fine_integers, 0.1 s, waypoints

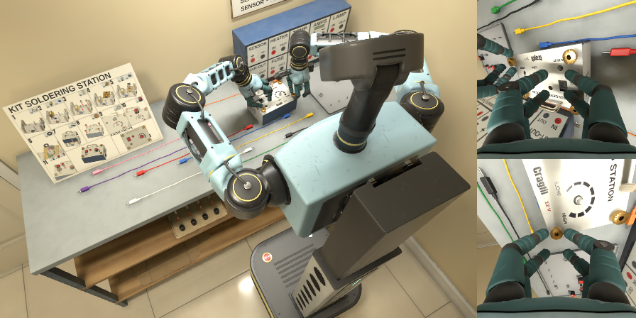R 485 -184 90, -1 -8 -100, 99 -17 1, 22, tips 19 -19 131, 19 19 131, -19 19 131, -19 -18 131. L 519 -49 93, -5 -49 -87, 10 86 -50, 23, tips 19 19 131, 19 -20 131, -19 -19 131, -19 20 131. Base. Camera -211 353 963, 51 -20 -84, -43 -90 -5
48457,-18402,8976,23534,19892,-935,2162,1854,-1888,13145,1857,1893,13069,-1857,1855,13115,-1857,-1847,13141,51871,-4928,9329,-1748,-30062,8005,2326,1859,1944,13117,1857,-2002,13104,-1857,-1903,13074,-1857,1974,13116,0,0,0

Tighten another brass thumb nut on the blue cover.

50011,-17962,8803,12866,27784,-487,91,1854,-1288,13145,1857,1493,13169,-1857,1355,13115,-1857,-1247,13141,51755,-4781,8057,-1947,-30011,7971,4061,1858,3814,13365,1857,-1995,13112,-1857,-1922,13071,-1857,3574,13316,-8,-5,1
